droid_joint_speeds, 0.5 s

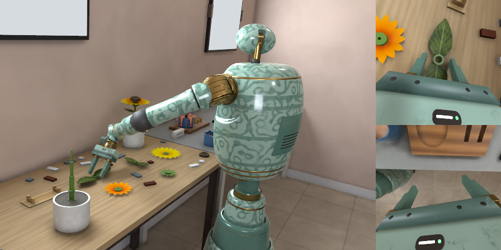R joints 67 -1 70 90 68 138 18, 405 -536 989, 0 0 -100, 49 -87 0, 110. L joints 58 42 -77 60 77 -112 -11, 470 500 829, -18 62 -77, 96 29 0, 55. Torso joints 383. Base. Camera -810 1314 1508, 65 -71 -28, -71 -70 9

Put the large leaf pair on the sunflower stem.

[0.00, 0.00, 0.00, 0.00, 0.00, 0.00, 0.00, 0.00, -0.01, -0.01, 0.00, -0.04, -0.03, 0.04, -0.03, 0.81, 0.000, 0.000, 0.000, 0.000]
